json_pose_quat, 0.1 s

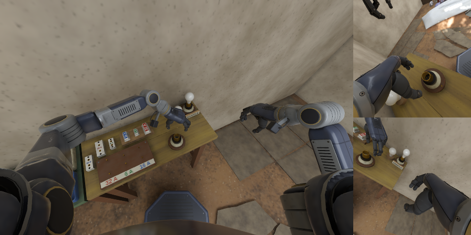R 409 -309 243, 0 0 -100, 91 42 0, 50, tips 15 14 124, 24 79 125, 6 79 126, -10 40 66, -21 39 60. L 464 -4 118, -1 0 -100, 5 100 0, 74, tips 16 -2 124, 23 -91 126, 6 -91 125, -10 -40 66, -22 -39 59. Base. Head 0 55. Camera 105 -1 738, 56 0 -83, 0 -100 0
{"right": {"position": [0.409, -0.309, 0.243], "rotation": [0.001, 0.539, 0.842, 0.000], "gripper": 0.050, "thumb": [0.015, 0.014, 0.124], "index": [0.024, 0.079, 0.125], "middle": [0.006, 0.079, 0.126], "ring": [-0.010, 0.040, 0.066], "little": [-0.021, 0.039, 0.060]}, "left": {"position": [0.464, -0.004, 0.118], "rotation": [0.003, -0.027, -1.000, -0.001], "gripper": 0.074, "thumb": [0.016, -0.002, 0.124], "index": [0.023, -0.091, 0.126], "middle": [0.006, -0.091, 0.125], "ring": [-0.010, -0.040, 0.066], "little": [-0.022, -0.039, 0.059]}, "base": [0.000, 0.000, 0.000], "head": [0.000, 0.969]}

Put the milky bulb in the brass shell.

{"right": {"index": [0.024, 0.078, 0.125], "middle": [0.006, 0.079, 0.125], "ring": [-0.010, 0.041, 0.065], "little": [-0.021, 0.040, 0.059]}, "left": {"position": [0.477, -0.004, 0.123], "rotation": [-0.001, 0.051, -0.999, -0.001], "index": [0.023, -0.092, 0.126]}, "head": [0.002, 0.967]}
